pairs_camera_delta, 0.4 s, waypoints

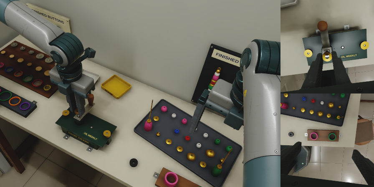R 191 118 616, -7 65 76, 83 46 -31, 128. L -212 54 867, -7 65 76, 89 39 -25, 23. Camera 822, 7 -65 -76

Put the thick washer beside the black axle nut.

R: position x=+0 y=+0 z=+0 rotation rx=+0.0 ry=+0.1 rz=+0.0 | L: position x=+151 y=+60 z=-22 rotation rx=+0.0 ry=+0.0 rz=+0.1 grip=-23
